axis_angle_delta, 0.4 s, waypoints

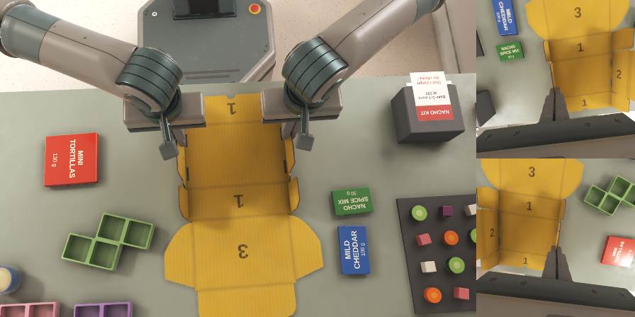R 676 -37 124, 0 1 -100, 1 -100 -1, 2. L 673 184 120, 0 -1 -100, 1 -100 1, 2. Base. Camera 938 61 899, -27 2 -96, 6 100 1

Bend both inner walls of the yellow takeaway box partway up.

right position: 0.1 -4.9 -1.1; rotation: 1.00 0.04 0.01 6.0; gripper: 0.0
left position: 0.0 4.9 -0.7; rotation: -1.00 -0.03 -0.03 5.9; gripper: 0.0
base: 0.0 0.0 0.0
